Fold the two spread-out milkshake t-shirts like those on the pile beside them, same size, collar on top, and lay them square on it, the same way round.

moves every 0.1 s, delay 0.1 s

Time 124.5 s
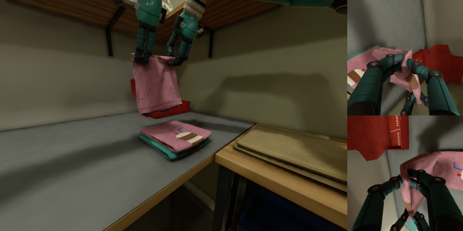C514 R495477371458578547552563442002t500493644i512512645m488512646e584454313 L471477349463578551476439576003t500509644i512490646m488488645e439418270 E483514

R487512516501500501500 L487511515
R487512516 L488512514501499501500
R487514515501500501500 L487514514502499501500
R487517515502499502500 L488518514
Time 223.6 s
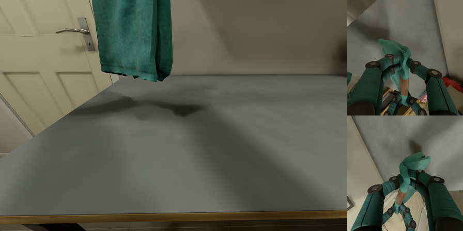C531 R487466313520589541472546416001t500491645i512510645m488510647e548403281 L462466332528589536555454569003t500509645i512488646m488489646e383431273 E500532

R519496511502489498500 L512496501502489499500
R520496512502489498500 L513497501501488499500
R520497512502489499500 L513497501502488499500
R520497512502489499500 L514498501502489499500
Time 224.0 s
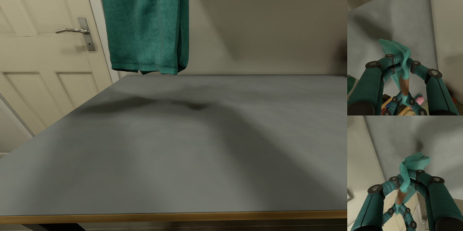C531 R495465318515587547487549414001t500492645i512510645m488510647e559404282 L467464332523587543542451576003t500509645i512488646m488489646e387429276 E500532

R519497513502488499500 L515498501502489499500
R519497513502488499500 L515498501502488499500e517491509
R519498513502489500500 L514498502502488500500e518489508
R519498513502489500500 L514497502502488500500
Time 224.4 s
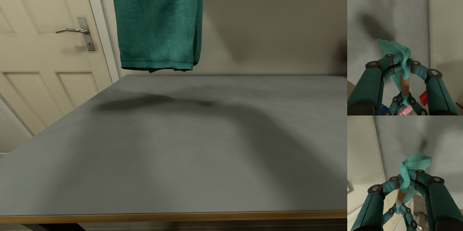C531 R503464324507586551503551414001t500492645i512510645m488510647e571406282 L474463333516586549528448581003t500508645i512488646m488489646e393426281 E500532

R518498514502489500500 L515498502502489500500
R518498515502489499500 L515499502502489500500
R518498515503489499500 L515499503502488500500
R519499515503489500500 L517498504502488499500
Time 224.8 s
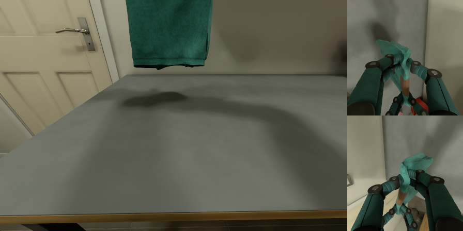C531 R511463330499584554517553417001t500492645i512510645m488510647e583409281 L480462334507584553514446583003t500508645i512488646m488489646e402422285 E500532

R520498516502489500500e525508492 L518498504502489500500
R520498517502489500500 L518499504502489500500
R519498517502489500500 L519499504502489500500
R520499518502489500500 L520499505502488500500
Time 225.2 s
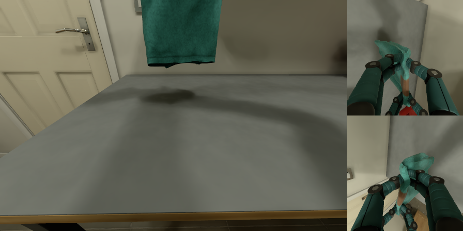C531 R519462337489582556531556423001t500492645i512510645m488510647e594413278 L487462336499583556500444583003t500508645i512488646m488489646e414420289 E500532

R520499518502489500500 L520499506502488500500
R519499518502489500500 L520499506502489500500
R518499517502490501500 L519499506502490501500
R517499515502491501500 L517500505502491501500
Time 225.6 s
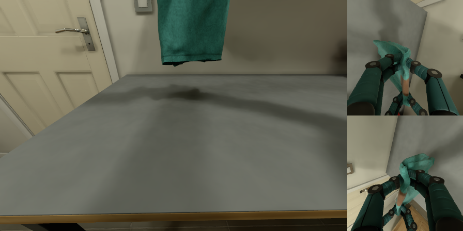C531 R526462345480581555543558430001t500492645i512510645m488510647e602419275 L496461338489581557487442580002t500508645i512488646m488489646e428418292 E500532

R515499514502492500500 L516500505502492500500
R513499513501493500500 L514499505501493500500
R511500511501494500500 L513499505501494500500
R510499509501495501500 L511500504501495500500
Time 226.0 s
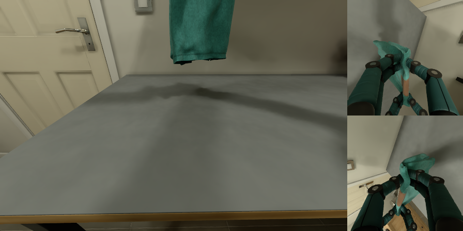C531 R532462351473580554550559437001t500492645i512510645m488510647e607423274 L503461341481580557478440577002t500508645i512488646m488489646e440418292 E500532

R509499508501495501500 L509500503501495501500
R507500507501496500500 L507500502500496501500
R505500505500498500500 L505500502500497500500
R502500503500499500500 L502500501
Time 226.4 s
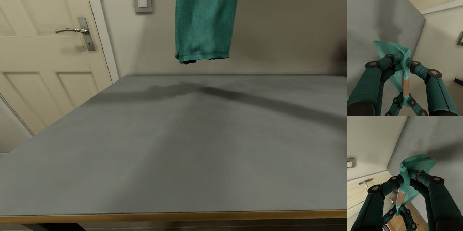C531 R535462353469579553554561441001t500492645i512510645m488510647e609425273 L507461342477579557474439575002t500508645i512488646m488489646e447418292 E500532

R501500501
hold
hold
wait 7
Re500505503
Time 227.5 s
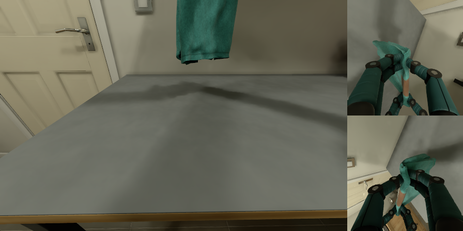C531 R536462354468579553555561442001t500492645i512510645m488510647e609425273 L507461342477579557473439574002t500508645i512488646m488489646e449418292 E500532

Re502513506
Re502515507
Re501517508
Re501519509 Le499498499
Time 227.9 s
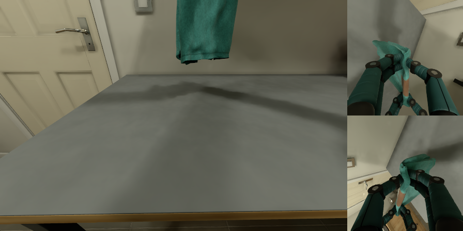C531 R536462354468579553555561442001t500492645i512510645m488510647e610430275 L507461342477579557473439574002t500508645i512488646m488489646e449418292 E500532

Re500519509
Re499519509
Re499520510
Re497521510 Le497500500
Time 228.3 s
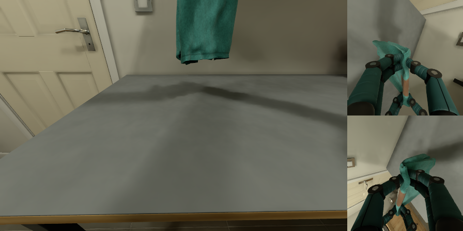C531 R536461354468579553555561442001t500492645i512510645m488510647e610437278 L508461342477579557473439574002t500508645i512488646m488489646e449418292 E500532

Re497518508
R501501500499501500500
hold
hold
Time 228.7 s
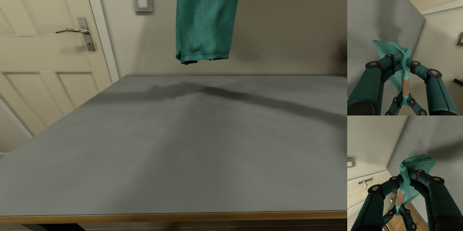C531 R536462354468579553554561442001t500492645i512510645m488510647e609445281 L507461342477579557473439574002t500508645i512488646m488489646e449418292 E500532

hold
hold
R500500500
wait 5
B500498499
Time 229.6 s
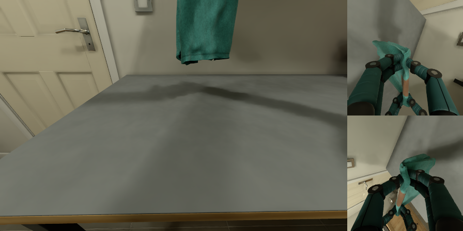C531 R536462354469579553554560442001t500492645i512510645m488510647e609445282 L507461342477579557473439574002t500508645i512488646m488489646e449418292 E500532

B501495498
B501492497
B501489495
B501487494
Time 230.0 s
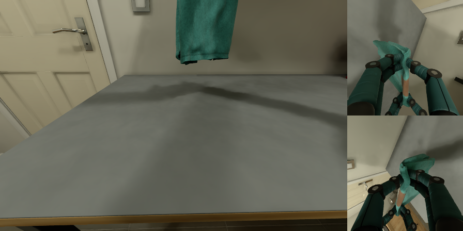C531 R536462354469579553554560442001t500492645i512510645m488510647e609445282 L507461342477579557473439574002t500508645i512488646m488489646e448418292 E500532

B502485493
B502483493
B502480492
B502478490
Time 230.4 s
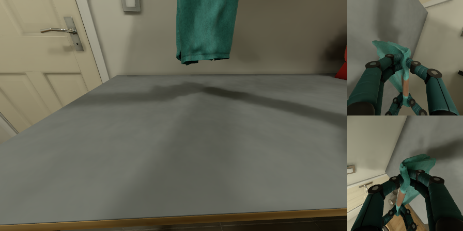C531 R536462354469579553554560442001t500492645i512510645m488510647e608445282 L507461342477579556473439574002t500508645i512488646m488489646e448418291 E500532

B502475489
B503473488
B503472488
B503470487
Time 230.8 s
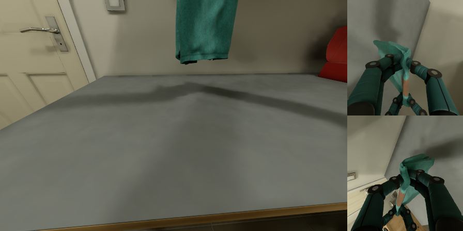C531 R536462354469579553554560442001t500492645i512510645m488510647e607445282 L507461342477579557473439574002t500508645i512488646m488489646e447418291 E500532

B503468486
B503467485
B503465485
B504464484
